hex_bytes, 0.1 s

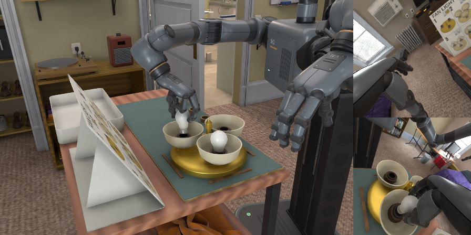R 6 373 841, 0 100 0, 89 0 -46, 40, tips 16 18 124, 26 75 124, 6 74 124, -13 42 57. L 217 241 473, 0 100 0, 88 0 47, 96, tips 17 13 122, 29 -106 123, 6 -107 125, -18 -107 121. Camera 518, -1 41 91, 100 3 0

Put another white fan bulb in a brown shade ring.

7F8801833800800800BB3800800800800800800800800800800800800800800800800800800000800800800800800800800800800800800800
